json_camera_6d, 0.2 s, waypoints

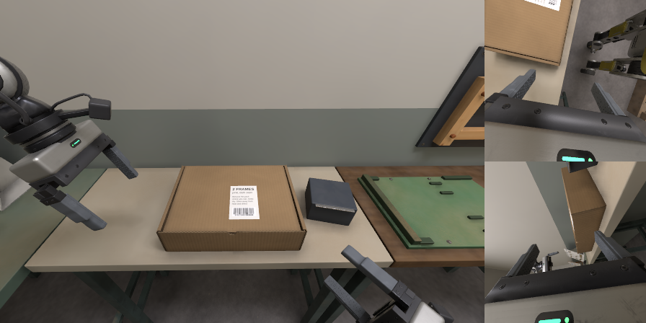R 181 201 354, -58 -49 65, 0 80 60, 108. L -228 59 344, 34 74 58, 1 61 -79, 108. Base. Head 0 37. Camera 1348, 0 -80 -61
{"right": {"position": [0.181, 0.201, 0.354], "rotation": [0.816, -0.349, 0.460, 0.002, 0.798, 0.603], "gripper": 0.108}, "left": {"position": [-0.228, 0.059, 0.344], "rotation": [0.940, -0.276, -0.200, 0.010, 0.609, -0.793], "gripper": 0.108}, "base": [0.000, 0.000, 0.000], "head": [0.000, 0.650]}

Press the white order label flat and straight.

{"done": true}
